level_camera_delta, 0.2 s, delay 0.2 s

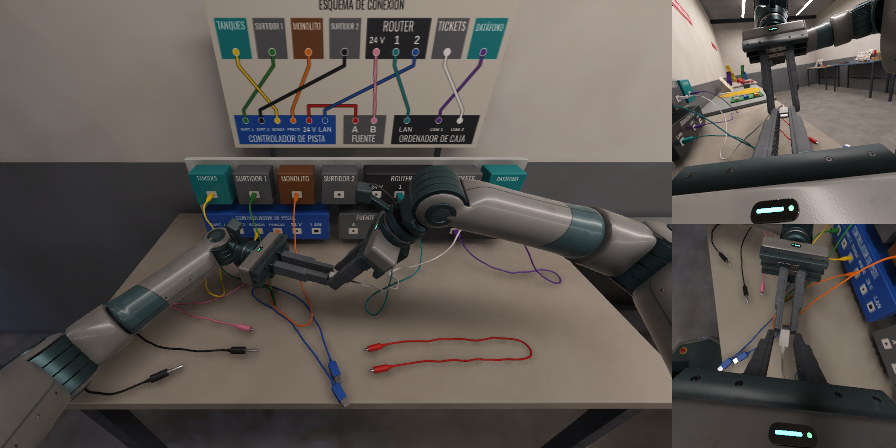R 5 417 396, -54 82 20, 34 0 94, 34. L -22 425 407, 94 0 -34, -34 1 -94, 16. Base. Head 0 36. Camera 590, 0 59 81, 100 0 0

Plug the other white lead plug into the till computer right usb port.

R501499500500500500500 L500500500500500500484 B500500500
